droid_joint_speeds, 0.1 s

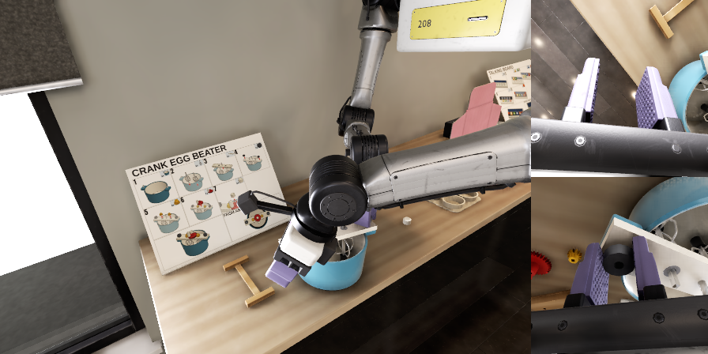R joints 16 1 -50 92 13 -101 119, 368 29 126, -1 0 -100, 93 38 -1, 27. L joints 59 26 -77 65 -109 47 -12, 662 129 209, 33 -37 -87, -75 -67 0, 38. Torso joints 564. Base. Camera 837 458 555, -40 -81 -44, -87 49 -11

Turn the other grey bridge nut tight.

[-0.23, -0.23, 0.36, -0.01, -0.39, -0.06, 0.91, 1.00, 0.00, -0.01, 0.00, -0.02, 0.00, 0.00, -0.01, 0.60, 0.000, 0.000, 0.000, 0.00]
